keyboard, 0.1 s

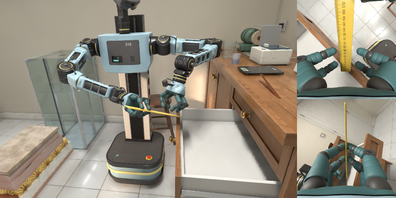R -32 325 660, 61 -1 -79, -35 89 -29, 0, tips 19 -7 130, 19 6 131, -19 6 131, -19 -7 131. L 75 374 733, -34 90 -28, -61 2 80, 39, tips 19 28 112, 19 -28 112, -19 -28 112, -19 28 112. Camera 553, -2 39 92, 100 5 0

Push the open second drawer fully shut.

R> a8 r3 w1 i1 q1 j1 L> a2 f4 w16 i1 e3 l5
